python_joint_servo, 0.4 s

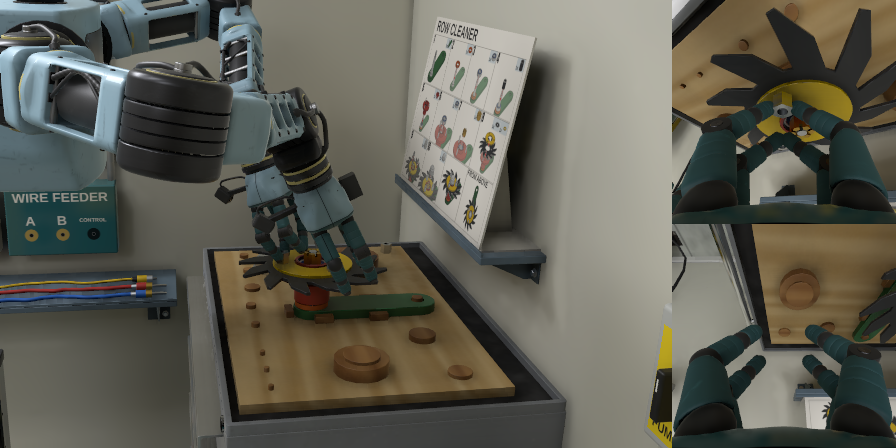R joints 90 63 -101 132 59 -74 -16, 450 -198 178, 42 0 -91, 0 100 0, 42, tips 19 -29 131, 19 29 131, -19 28 131, -19 -29 131. L joints 105 27 -122 125 62 -55 -11, 402 31 132, 34 -18 -92, 48 88 0, 13, tips 19 13 131, 19 -16 130, -19 -6 128, -19 5 128. Torso joints 899. Base. Camera 217 -1198 563, 19 93 -30, 98 -19 4
right.servo_j([1.579, 1.100, -1.760, 2.296, 1.027, -1.294, -0.278])
right.gripper.move(0.042)
right.move_thumb(0.019, -0.029, 0.131)
right.move_index(0.019, 0.029, 0.131)
right.move_middle(-0.019, 0.028, 0.131)
right.move_ring(-0.019, -0.029, 0.131)
left.servo_j([1.837, 0.479, -2.128, 2.187, 1.077, -0.969, -0.186])
left.gripper.move(0.013)
left.move_thumb(0.019, 0.013, 0.131)
left.move_index(0.019, -0.016, 0.130)
left.move_middle(-0.019, -0.006, 0.128)
left.move_ring(-0.019, 0.005, 0.128)
torso.move(0.899)
base.move(0.000, 0.000, 0.000)

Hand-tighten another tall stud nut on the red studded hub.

right.servo_j([1.580, 1.102, -1.761, 2.302, 1.025, -1.297, -0.274])
right.gripper.move(0.041)
right.move_thumb(0.019, -0.028, 0.131)
right.move_index(0.019, 0.029, 0.130)
right.move_middle(-0.019, 0.029, 0.131)
left.servo_j([1.875, 0.571, -2.186, 2.071, 1.607, -0.668, -1.619])
left.gripper.move(0.000)
left.move_thumb(0.019, 0.000, 0.126)
left.move_index(0.019, 0.001, 0.123)
left.move_middle(-0.019, 0.004, 0.123)
left.move_ring(-0.019, -0.005, 0.122)
